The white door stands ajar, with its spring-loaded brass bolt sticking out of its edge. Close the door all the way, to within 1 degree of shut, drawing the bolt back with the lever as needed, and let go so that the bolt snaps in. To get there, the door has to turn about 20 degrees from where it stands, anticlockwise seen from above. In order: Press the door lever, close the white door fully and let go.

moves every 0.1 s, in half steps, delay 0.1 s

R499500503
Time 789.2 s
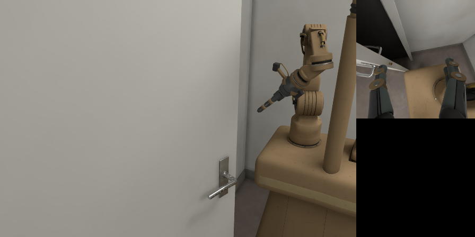C527 R570631535448575542563501578106t500437622i510562623m490562623e610583563

R499500498501496497500t500505500i500495500m500495500
R499502492502492495500
R497502484505486491500
R496502476507480491500t500504500i500496500m500496500
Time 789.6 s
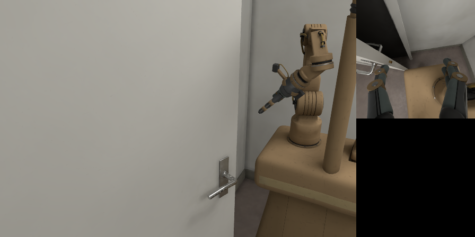C527 R570631533448575541560498580102t500441623i510558624m490558624e610583562

R496504471508478488500t500504500i500496500m500496500
R497506468509476485500i500496500m500496500
R495506467508476488500t500503500i500496500m500496500
R495506467508476488500t500502500i500496500m500496500
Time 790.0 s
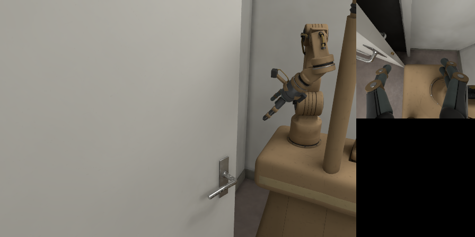C527 R569632525449577538544486589094t500445623i510553624m490553624e609581557

R495506467507476486500t500503500i500496500m500496500
R492508466508474488500i500496500m500496500
R490508467508474488500t500503500i500496500m500496500
R489508465506474489500t500503500i500496500m500496500
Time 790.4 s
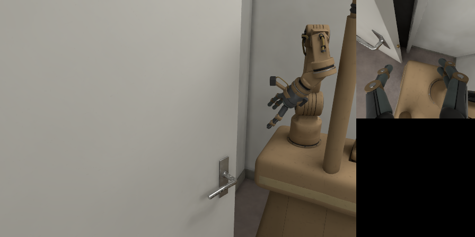C527 R568634517450580534525476594086t500448623i510549624m490549624e608580551

R489510464506476489500t500503500i500496500m500496500
R487512464508476488500t500503500i500496500m500496500
R485512465509474490500t500503500i500496500m500496500
R483512466507474491500t500503500i500496500m500496500
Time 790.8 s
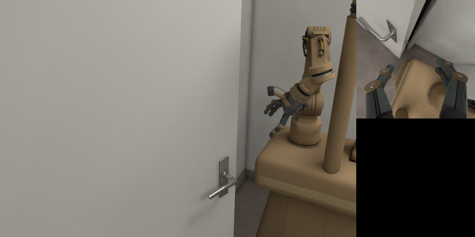C527 R565636508451582530505468595078t500452623i510544624m490544624e606580544

R482512464506474489500t500504500i500496500m500496500
R479514466506474489500i500496500m500496500
R476516465505474491500t500504500i500496500m500496500
R474516465505474491500t500504500i500496500m500496500
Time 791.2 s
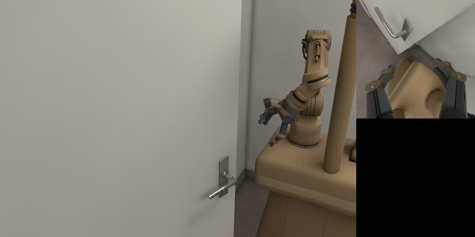C527 R561639500453584526484463592070t500455623i510540623m490540623e604581536

R471516469505472491500i500496500m500496500
R469516470506472493500t500504500i500496500m500496500
R468516470506472493500i500495500m500495500
R466518471506474493500t500504500i500495500m500495500
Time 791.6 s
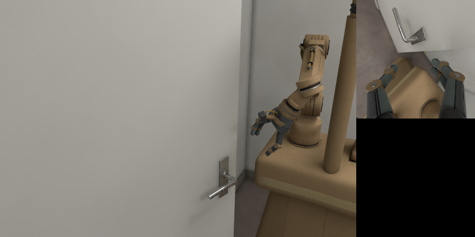C527 R555643492454586521464460584062t500459623i510536623m490536623e601583530

R465518474506474493500i500495500m500495500
R463518475506472493500t500503500i500495500m500495500
R462520477505472496500t500503500i500495500m500495500
R461520480505472496500t500504500i500495500m500495500
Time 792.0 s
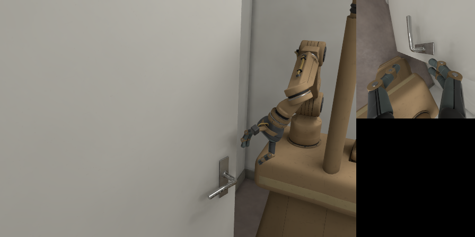C527 R547648485455588517445458572053t500463623i510530623m490530623e596585524

R460518483505472496500t500504500i500495500m500495500
R461518484506472498500t500505500i500494500m500494500
R461518484506472498500t500505500i500494500m500494500
R460516487506472498500t500505500i500494500m500494500
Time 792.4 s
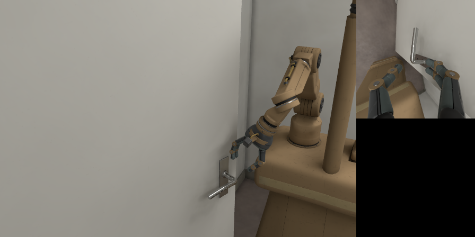C527 R539652480455588511430457557043t500468623i510525624m490525624e591589519

R466514491504476498500t500506500i500494500m500494500
R473510494504480498500t500506500i500494500m500494500
R484506498502488499500t500506500i500494500m500494500
Rt500506500i500494500m500494500
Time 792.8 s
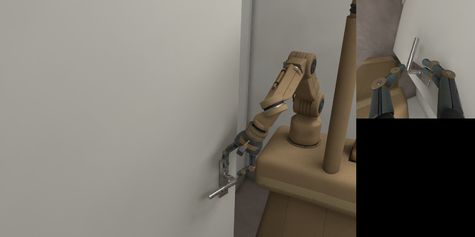C527 R532655477455589507421457543030t500474623i510518624m490518624e587592517

Rt500506500i500494500m500494500
R499498503t500506500i500494500m500494500
Rt500506500i500494500m500494500
Rt500506499
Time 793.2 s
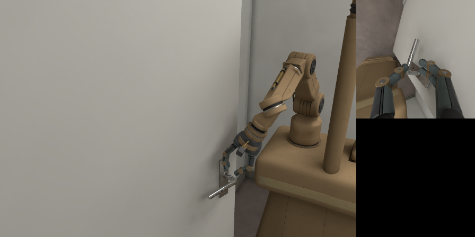C527 R531655477455589507421456542017t500481623i510512624m490512624e587592517

Rt500506499
Rt500506499
R497506503500496500500t500505500
R487526501504486498500t500503500
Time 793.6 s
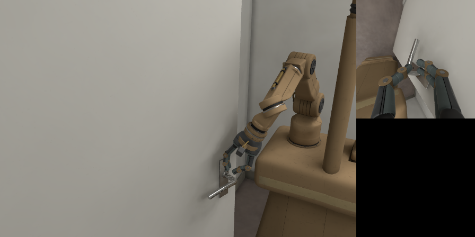C527 R531655477455589507420456542007t500487622i510508624m490508624e587592517

R480544500509476496500t500502499i500497498m500497498
R479552502509472496500t500502500i500500499m500500499
R482552503508474499500
R485546505506482498500
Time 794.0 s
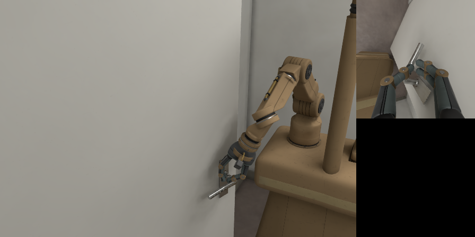C527 R527665477456590505414456525002t500490622i510507622m490507622e583595515

R488540503504492498500i500501501m500501501
R493536503503496497500
R494536502504498494500
R497536503507500491500
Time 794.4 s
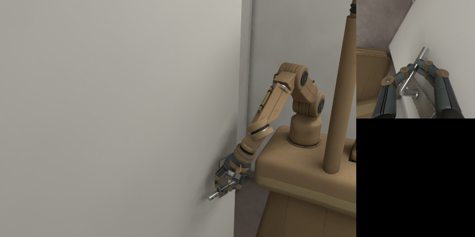C527 R525674477458591505411458517003t500491622i510509623m490509623e580599512

R496538506509500490500
R495538513509498490500
R493536525509496490500m500498499
R485528537508494492500
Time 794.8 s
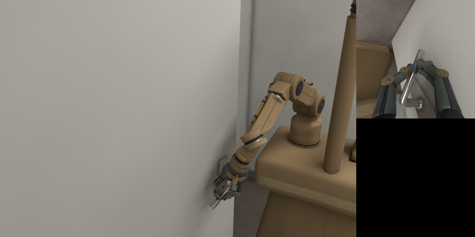C527 R525682478465593511408463514004t500491622i510508623m490510624e576605509

R475520548507492495500m500497499
R463512560504490498500
R454506566503488501500m500496499
R445504570503484501500t500501500m500495499
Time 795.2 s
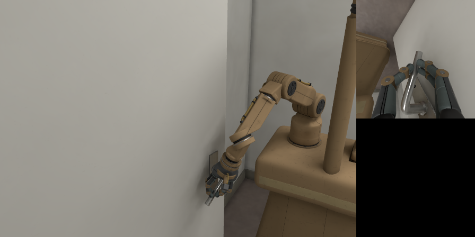C527 R519685488466593512406465506005t500490622i510508623m490511624e572606512

R441502571503484501500
R439500570503484503500
R436502569502484504500t500502500m500494498
R435502565502484504500m500493498
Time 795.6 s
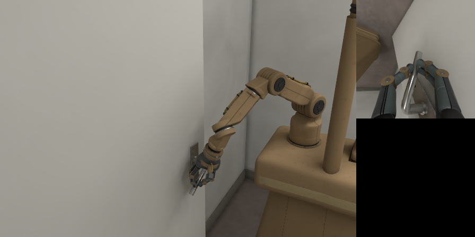C527 R506686502464593510407465494005t500490622i510508623m490511624e566605520

R437502562503486503500
R444502552503488503500m500492498
R453502542502488504500m500492497
R464500533502490504500m500491497
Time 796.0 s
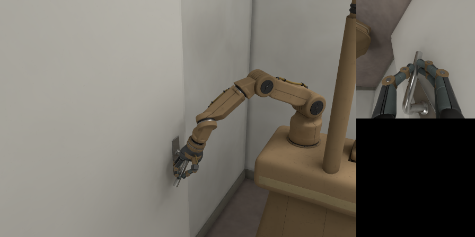C527 R493686514462592507408463484005t500491623i510508623m490511624e560609527

R472500525501494502500
R476502521501496502500t500502499m500490496
R481502517501496502500m500490496
R487500514
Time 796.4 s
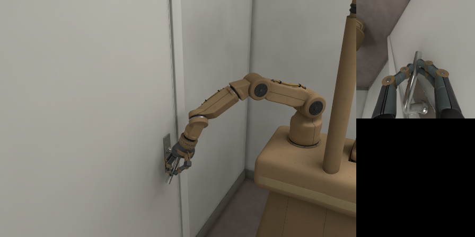C527 R487686519460592506410462479005t500491623i510508623m490510624e557613530

R490498511498498501500m500490496
R488492507496498502500
R489482505493500505500t500505498
R489472505490500507500t500507498
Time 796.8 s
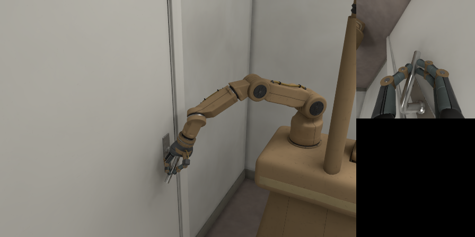C527 R485684518460591504410461478006t500487623i510508623m490506622e556615531

R492466506488500507500
R493462509489500509500t500509497m500495498
R495468513491500508500t500510497
R495482513t500511496m500496498
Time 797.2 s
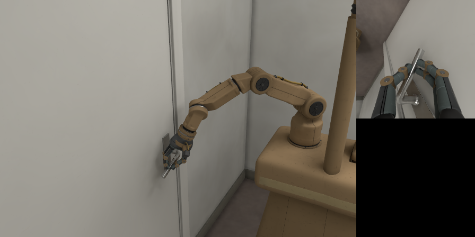C527 R484677517455589496413455482006t500486624i510508623m490506622e558609533

R495494513t500511496m500496498
Rt500512495m500496498
R495500513500498500500m500497499
Rt500513495
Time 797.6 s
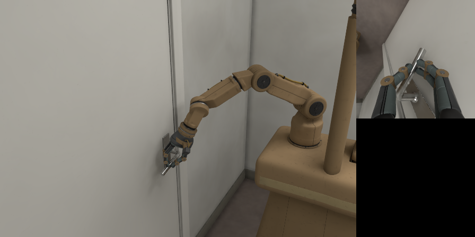C527 R485676517454589495413454483006t500487623i510508623m490507622e559607534

Rt500513495
R495494513501500502500t500509495i500504500m500501499
R500478511497502503500t500502495i500510499m500508499
R508460508495504504500t500495496i500515500m500516499
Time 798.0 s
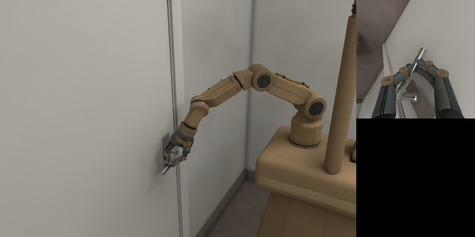C527 R485675517454588494413453483006t500489622i510510623m490509623e559607534

R521448504500502504500t500485498i500520500m500522500
R539440494505500502500t500477500i500520500m500522501
R557436480510500502500t500474502i500520500m500521501
R568436471512500502500t500476502i500519500m500519501
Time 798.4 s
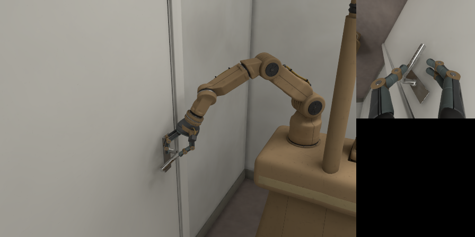C527 R491663517451587495414451484042t500473620i510530623m490530623e566598535

R576440465513500501500t500483502i500514500m500514500
R575450467514500503500
R562466473512500502500
R543480479509500500500m500502500
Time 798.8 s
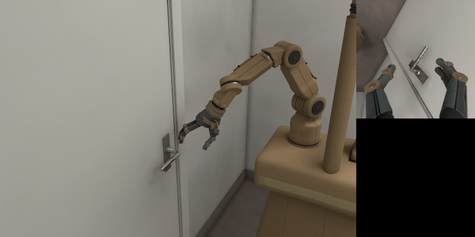C527 R507651509449586504416450479078t500453622i510545623m490545623e580588532

R519492489
hold
hold
R502500504
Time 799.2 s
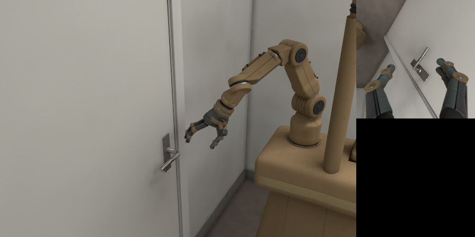C527 R510650507449586506416451478080t500453623i510546623m490547623e583587531

hold
hold
hold
hold
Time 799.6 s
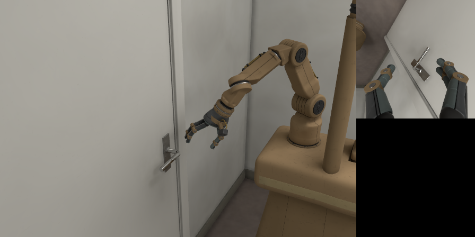C527 R511650507449586506416451478080t500453623i510546623m490547623e583587531

R500500504
hold
hold
hold
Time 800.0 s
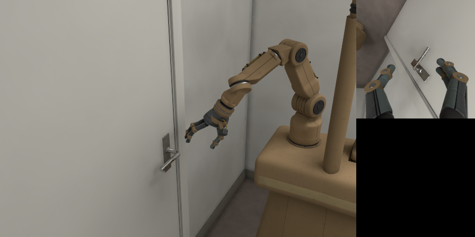C527 R511650507449586506416451478080t500453623i510546623m490547623e584587531

hold
hold
hold
hold
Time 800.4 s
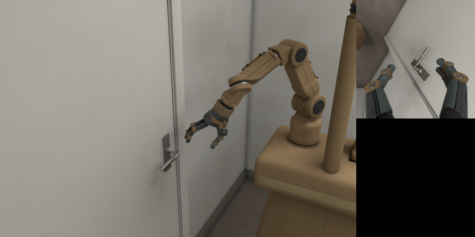C527 R511650507449586506416451478080t500453623i510546623m490547623e584587531

done
